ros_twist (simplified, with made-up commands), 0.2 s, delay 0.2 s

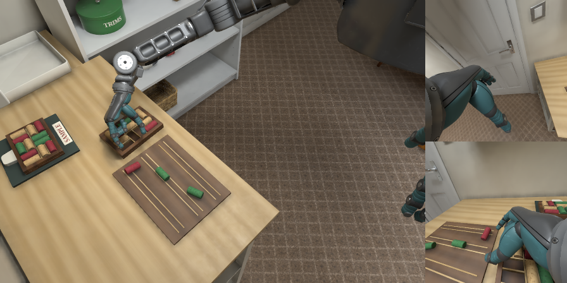R 477 -575 74, 21 63 -74, 96 -27 4, 44, tips 15 6 125, 15 87 126, 6 43 74, -10 40 66. L 493 54 454, 5 -11 -99, -98 -19 -3, 96, tips 15 12 123, 21 -106 124, 4 -106 125, -13 -107 122. Base. Camera 808 -76 817, -49 -30 -82, -52 85 -1

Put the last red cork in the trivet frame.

right_twist: {linear: {x: 0.065, y: 0.042, z: -0.047}, angular: {x: -0.02, y: -0.07, z: -0.04}}
right_gripper: {position: 0.044}
right_thumb: {thumb_x: 0.000, thumb_y: 0.000, thumb_z: 0.000}
right_index: {index_x: 0.000, index_y: 0.000, index_z: 0.000}
right_middle: {middle_x: 0.000, middle_y: 0.000, middle_z: 0.000}
right_ring: {ring_x: 0.000, ring_y: 0.000, ring_z: 0.000}
left_twist: {linear: {x: 0.000, y: 0.000, z: 0.000}, angular: {x: 0.00, y: 0.00, z: 0.00}}
left_gripper: {position: 0.096}
left_thumb: {thumb_x: 0.000, thumb_y: 0.000, thumb_z: 0.000}
left_index: {index_x: 0.000, index_y: 0.000, index_z: 0.000}
left_middle: {middle_x: 0.000, middle_y: 0.000, middle_z: 0.000}
left_ring: {ring_x: 0.000, ring_y: 0.000, ring_z: 0.000}
cmd_vel: {linear: {x: 0.000, y: 0.000}, angular: {z: 0.00}}
